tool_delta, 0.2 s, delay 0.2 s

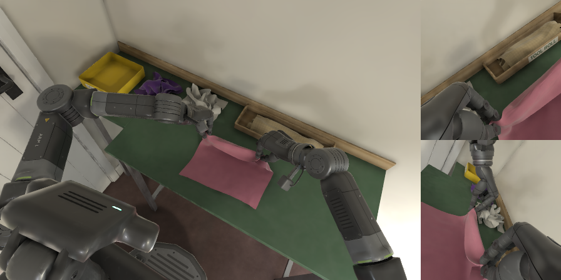R 181 655 352, -14 97 18, -59 -23 77, 0, tips 15 37 125, 24 49 125, 8 51 127, -10 43 56, -22 42 51. L 12 699 456, 15 98 -12, -62 0 -78, 0, tips 15 -39 125, 24 -50 126, 8 -49 126, -10 -43 56, -22 -42 51. Base. Camera 775, 3 85 52, 100 -4 0

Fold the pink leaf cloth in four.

R464513506499500503500t501517494i498494498m498491496r500499500l500500500 L495474506501502501501t501483494i497507498m497508496r500500500l501501500 B500500500
